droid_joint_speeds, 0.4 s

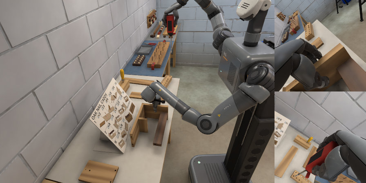R joints 105 118 -59 112 -80 99 -140, 392 -337 564, 0 0 -100, 94 -34 0, 35, tips 16 22 123, 26 74 124, 6 74 125, -15 70 121. L joints 40 12 -37 84 70 -83 -57, 511 -82 97, -2 -7 -100, 31 95 -7, 40, tips 17 -18 123, 26 -75 125, 6 -75 124, -15 -76 121. Torso joints 759. Base. Camera 560 871 892, 6 -82 -57, -100 -2 -8

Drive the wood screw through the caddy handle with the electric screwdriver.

[0.00, 0.00, 0.00, 0.00, 0.00, 0.00, 0.00, 0.79, 0.000, 0.000, 0.000, 0.000, 0.000, 0.000, 0.000, 0.000, 0.000, 0.000, 0.000, 0.000, 0.00, 0.00, 0.00, 0.00, 0.00, 0.00, 0.00, 0.69, 0.000, -0.012, 0.000, 0.001, 0.012, 0.000, 0.000, 0.013, 0.000, 0.000, 0.013, 0.000, 0.000, 0.000, 0.000, 0.000]
